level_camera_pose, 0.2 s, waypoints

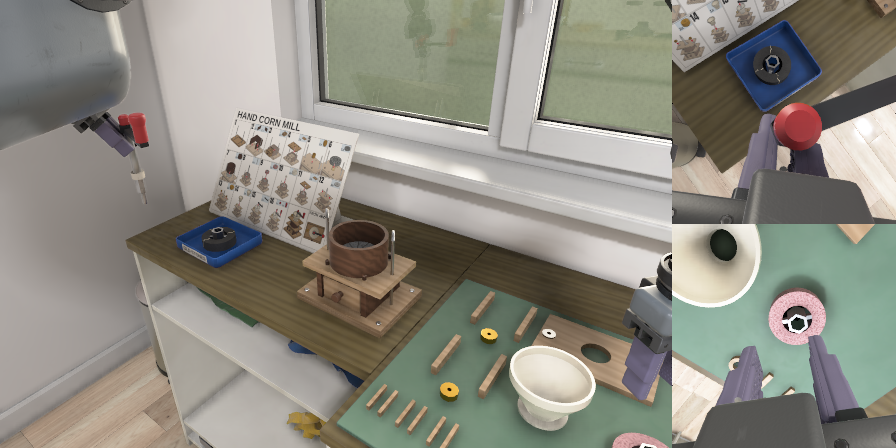R 353 432 391, -1 100 0, 97 0 23, 40. L -438 323 929, 57 82 7, 12 0 -99, 15. Base. Camera 1366, -1 49 87, 100 3 0
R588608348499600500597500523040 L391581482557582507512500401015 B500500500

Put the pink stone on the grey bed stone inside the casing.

R593622344500600500598500521040 L391580482557582507512500401000
